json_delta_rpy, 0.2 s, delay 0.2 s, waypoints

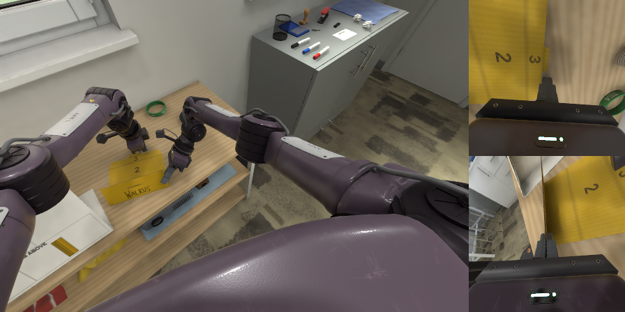R 505 85 30, -34 71 -61, 87 -1 -49, 1. L 679 136 21, 18 0 -98, 98 0 18, 0. Base. Camera 122 -26 650, 51 -21 -83, -37 -93 0

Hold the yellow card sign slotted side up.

{"right": {"position": {"x": 3.6, "y": -1.3, "z": -1.8}, "rotation": {"roll": -0.6, "pitch": 1.4, "yaw": 0.0}, "grip": 0.00}, "left": {"position": {"x": 7.4, "y": -0.6, "z": -6.5}, "rotation": {"roll": 0.3, "pitch": 0.9, "yaw": 0.1}}, "base": {"forward": 0.1, "left": -0.1, "turn_left": 0.0}}
